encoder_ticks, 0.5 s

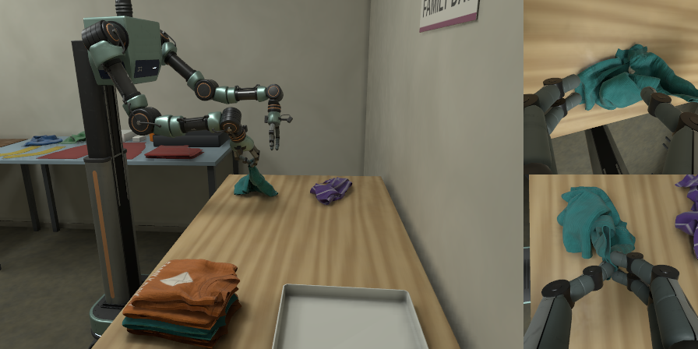R joints 21 3 75 39 -87 3, 567 -118 168, 15 60 -79, 99 -8 12, 0, tips 0 -5 142, 12 7 145, -12 7 145. L joints 42 -4 50 18 -91 92, 625 120 184, 0 -35 -94, -1 -94 35, 69, tips 0 44 145, 12 -42 146, -12 -42 146. Torso joints 892. Base. Camera 874 -1634 565, -16 95 -28, 99 16 -3
2286,2077,2900,2493,1063,2078,0,0,-5,142,12,7,145,-12,7,145,2525,2006,2619,2252,1009,3099,69,0,44,145,12,-42,146,-12,-42,146,892,0,0,2048

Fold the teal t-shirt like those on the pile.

2309,2120,2978,2602,987,2147,0,0,11,133,12,-8,138,-12,-9,137,2525,2006,2620,2252,1009,3099,70,0,44,145,12,-43,146,-12,-42,146,892,0,0,2048
